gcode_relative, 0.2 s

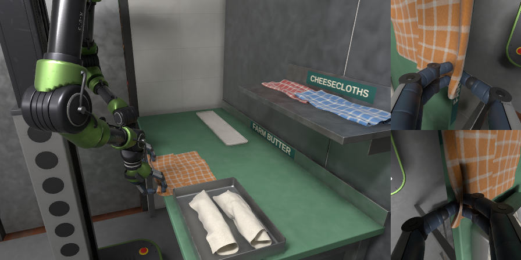R 222 -127 807, 62 0 -79, 79 0 62, 0, tips 0 -4 141, 12 11 145, -12 11 145. L 223 114 807, 62 0 -79, -79 0 -62, 4, tips 0 9 144, 12 -13 147, -12 -13 146. Base. Camera 95 -953 1393, 28 88 -39, 95 -31 -1

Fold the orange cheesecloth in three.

T1 G91 G1 X-0.8 Y-0.1 Z0.5
T1 M100 (thumb) 0.0 1.1 -0.5
T2 G91 G1 X-1.3 Y-0.5 Z1.1 A0.0 B0.0 C0.0 S0.0
T2 M100 (thumb) 0.0 -8.3 -4.8
T2 M100 (index) 0.0 8.2 -3.8
T2 M100 (middle) 0.0 7.7 -3.3
